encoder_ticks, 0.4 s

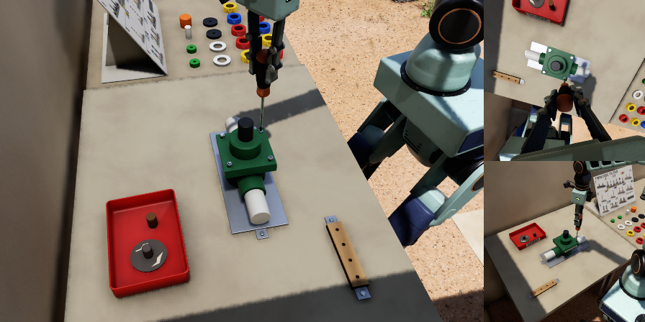R joints 48 8 42 111 -7 63 -25, 423 -68 262, -1 -1 -100, 36 -93 0, 30. Torso joints 347. Base. Camera 726 516 717, -27 -62 -74, -92 40 1
2591,2144,2521,3315,1972,2762,1769,30,347,0,0,2048

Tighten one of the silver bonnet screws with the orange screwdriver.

2607,2151,2540,3316,1965,2759,1888,0,346,0,0,2048
